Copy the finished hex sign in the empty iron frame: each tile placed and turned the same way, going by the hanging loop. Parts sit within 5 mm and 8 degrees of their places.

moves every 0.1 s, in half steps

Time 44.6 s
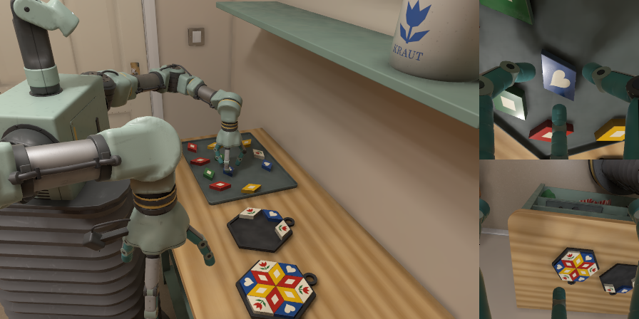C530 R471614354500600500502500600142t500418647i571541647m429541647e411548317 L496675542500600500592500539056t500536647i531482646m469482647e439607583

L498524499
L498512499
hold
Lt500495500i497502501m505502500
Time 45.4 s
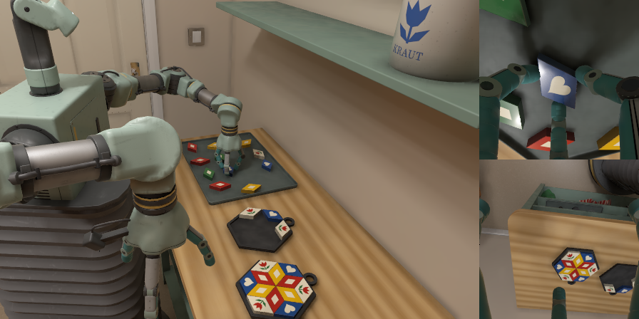C530 R471614354500600500502500600142t500418647i571541647m429541647e411548317 L496679542500600500592500538043t500528648i526485648m475485648e439608583

Lt500493496i492505496m508506495
Lm508506496
hold
Lt500493498
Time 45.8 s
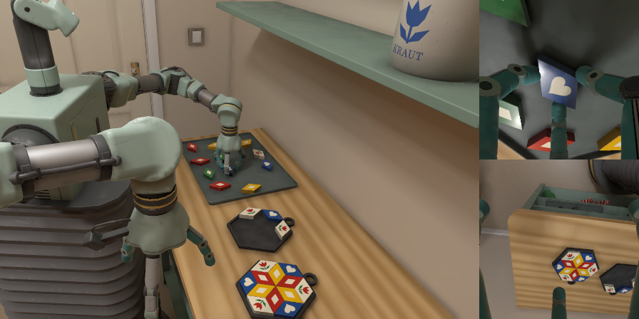C530 R471614354500600500502500600142t500418647i571541647m429541647e411548317 L496679542500600500592500538042t500528647i525485647m475485647e439609583

hold
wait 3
L498496499
L499496497
hold
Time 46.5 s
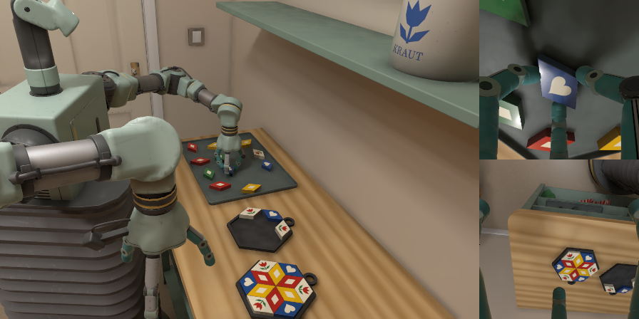C530 R471614354500600500502500600142t500418647i571541647m429541647e411548317 L496679542500600500592500538042t500528647i525485646m475485647e439609583

Li494505498
hold
L497498501
hold
L497488501
L497470501
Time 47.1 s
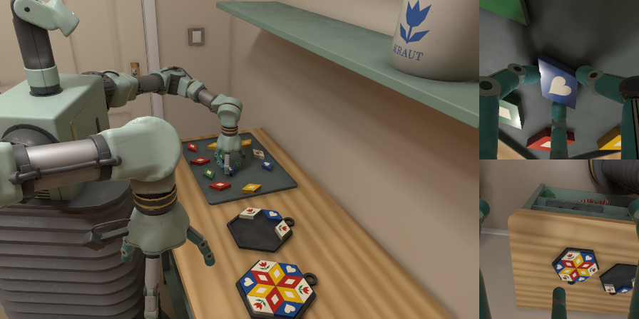C530 R471614354500600500502500600142t500418647i571541647m429541647e411548317 L496679542500600500592500538042t500528647i525485647m475485647e439609583

L500456493500502500500
L503454483500508500500
L510460464500520500500
L517468443500536500500
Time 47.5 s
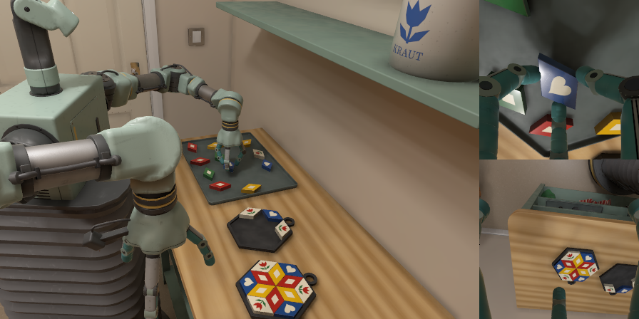C530 R471614354500600500502500600142t500418647i571541647m429541647e411548317 L496672540500600500594500535042t500528647i525485647m475485647e440606583

L525472417500548500500
L533478392500556500500
L540482375500558500500
L543486367500560500500
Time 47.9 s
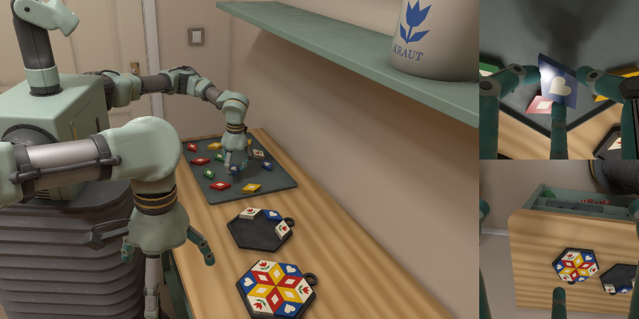C530 R471614354500600500502500600142t500418647i571541647m429541647e411548317 L501669525500600500600500508042t500528647i525485647m475485647e452606575

L542490365500560500500
L543492363501562498500
L543496363501560498500i494505498m506506498
L543496363501560498500
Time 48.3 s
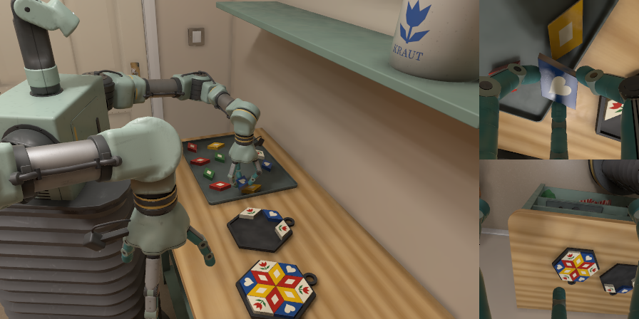C530 R471614354500600500502500600142t500418647i571541647m429541647e411548317 L508668503500600500597500474042t500528647i525485647m475485647e467606560

L542496365498560499500
L542496365498562499500
L542498365498562499500
L544498366500562500500
